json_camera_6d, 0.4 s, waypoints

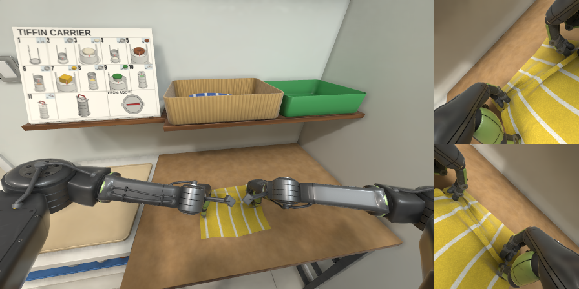R 145 230 590, -1 81 58, -26 -56 78, 9, tips 16 36 123, 23 59 125, 6 60 124, -10 41 60, -21 40 54. L -45 241 571, -1 82 57, -8 57 -82, 60, tips 15 -9 125, 24 -85 126, 6 -83 125, -10 -40 66, -21 -39 60. Base. Head -9 34. Camera 1318, 0 -82 -57
{"right": {"position": [0.145, 0.230, 0.590], "rotation": [-0.965, 0.148, -0.218, -0.263, -0.561, 0.785], "gripper": 0.009, "thumb": [0.016, 0.036, 0.123], "index": [0.023, 0.059, 0.125], "middle": [0.006, 0.060, 0.124], "ring": [-0.010, 0.041, 0.060], "little": [-0.021, 0.040, 0.054]}, "left": {"position": [-0.045, 0.241, 0.571], "rotation": [0.997, 0.052, -0.062, -0.080, 0.570, -0.818], "gripper": 0.060, "thumb": [0.015, -0.009, 0.125], "index": [0.024, -0.085, 0.126], "middle": [0.006, -0.083, 0.125], "ring": [-0.010, -0.040, 0.066], "little": [-0.021, -0.039, 0.060]}, "base": [0.000, 0.000, 0.000], "head": [-0.150, 0.602]}

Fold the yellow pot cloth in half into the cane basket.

{"right": {"position": [0.146, 0.233, 0.590], "rotation": [-0.965, 0.150, -0.216, -0.263, -0.555, 0.789], "gripper": 0.012, "thumb": [0.015, 0.033, 0.124], "index": [0.023, 0.060, 0.125], "middle": [0.006, 0.061, 0.126], "ring": [-0.010, 0.041, 0.063], "little": [-0.021, 0.039, 0.057]}, "left": {"position": [-0.045, 0.245, 0.573], "rotation": [0.997, 0.052, -0.061, -0.080, 0.573, -0.816], "gripper": 0.039, "thumb": [0.016, -0.017, 0.124], "index": [0.023, -0.083, 0.126], "middle": [0.006, -0.078, 0.124], "ring": [-0.010, -0.040, 0.062], "little": [-0.020, -0.040, 0.055]}, "base": [0.000, 0.000, 0.000], "head": [-0.150, 0.602]}
